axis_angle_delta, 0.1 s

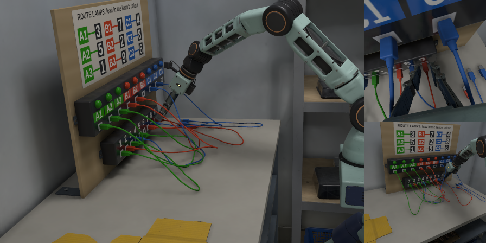R 728 -164 95, 58 2 -81, 4 -100 0, 27. Base. Camera 145 1249 570, 32 -89 -32, -95 -31 -7

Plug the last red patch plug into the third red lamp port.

position: -2.5 -0.1 2.3; rotation: -0.05 -0.35 0.93 0.3
base: 0.0 0.0 0.0
